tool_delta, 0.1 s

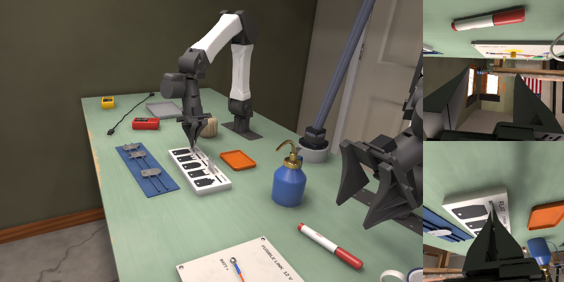R -50 383 842, 15 93 -34, 91 0 41, 1. L 271 319 426, -78 59 -20, 17 -10 -98, 75. Camera 423, 1 40 92, 100 -3 0

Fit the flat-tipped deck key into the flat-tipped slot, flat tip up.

R500500500500500500525
